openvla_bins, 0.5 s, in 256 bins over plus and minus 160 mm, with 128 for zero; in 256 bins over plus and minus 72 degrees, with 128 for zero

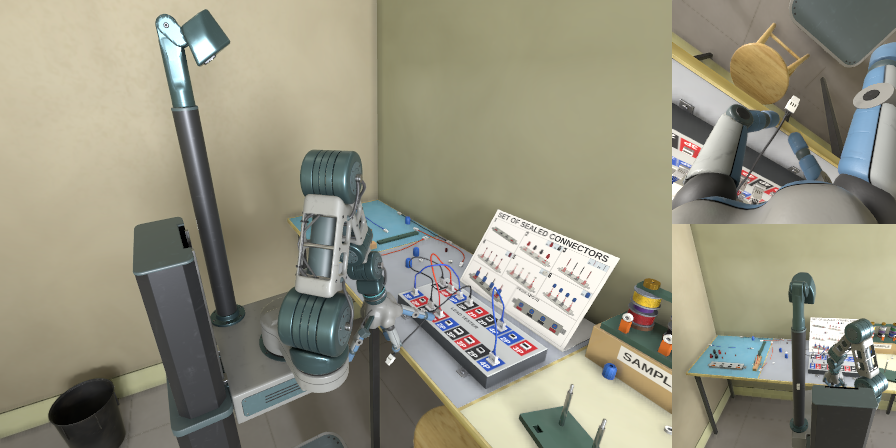R 151 317 992, 32 83 45, -28 -37 88, 24, tips 0 -22 158, 124 0 138, 0 22 157, -124 0 138. Base. Camera 731, -5 -91 -40

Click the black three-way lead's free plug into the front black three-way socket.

129 152 138 128 129 130 39 128 128 128 128 128 128 128 128 128 128 128 128 128 128 128
